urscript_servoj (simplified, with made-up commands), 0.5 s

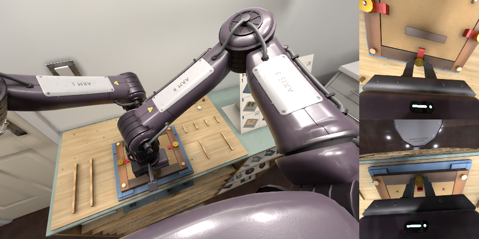R joints 105 9 -118 115 -61 3 12, 340 -6 73, 0 0 -100, -2 100 0, 22. L joints 105 -1 -129 77 -55 23 -2, 520 -6 73, 0 0 -100, -15 99 0, 24. Torso joints 817. Base. Camera 128 -27 632, 58 -22 -78, -35 -94 0
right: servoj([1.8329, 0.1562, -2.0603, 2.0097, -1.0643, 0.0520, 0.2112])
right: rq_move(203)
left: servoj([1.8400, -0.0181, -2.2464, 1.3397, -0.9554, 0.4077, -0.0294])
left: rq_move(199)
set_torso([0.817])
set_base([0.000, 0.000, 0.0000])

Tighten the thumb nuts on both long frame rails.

right: servoj([1.7055, 0.2123, -1.9451, 1.9924, -1.2028, -0.0186, 1.2879])
right: rq_move(255)
left: servoj([1.8404, -0.0148, -2.2441, 1.3467, -0.9540, 0.3965, -1.1486])
left: rq_move(254)
set_base([0.000, 0.000, -0.0003])
